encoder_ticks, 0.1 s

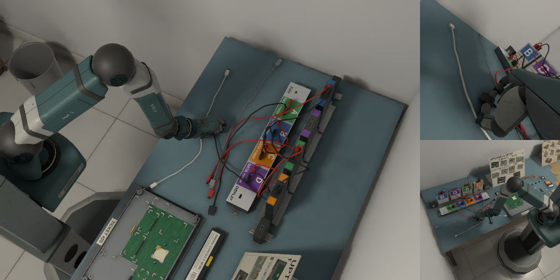R joints 40 54 121 -41 -1, 458 -319 -3, 11 -11 -99, 76 -62 16, 8, tips 21 32 105, 17 64 109, 6 44 67. Torso joints 683. Base. Camera -137 -764 1431, 36 28 -89, 49 -87 -7
2508,2665,3421,1582,2032,8,21,32,105,17,64,109,6,44,67,683,0,0,2048

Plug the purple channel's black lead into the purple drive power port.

2501,2672,3416,1579,1924,5,18,32,106,18,59,107,6,44,67,682,0,0,2048
